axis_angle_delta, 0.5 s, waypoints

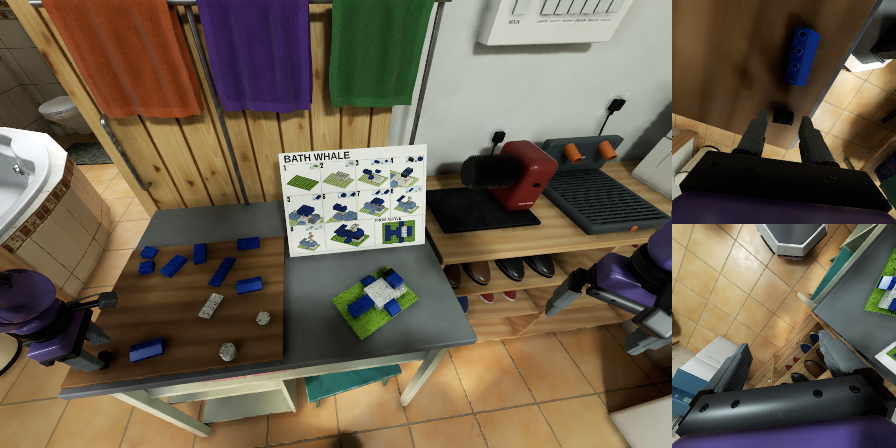R 350 -376 237, 0 0 -100, 50 86 0, 94. L 306 517 61, 0 0 -100, -91 -41 0, 44. Base. Camera 132 7 639, 71 5 -70, 7 -100 0

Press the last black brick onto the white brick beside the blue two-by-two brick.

right position: 0.0 0.0 0.0
left position: 0.0 0.0 -1.4; rotation: 0.05 -0.01 1.00 1.5
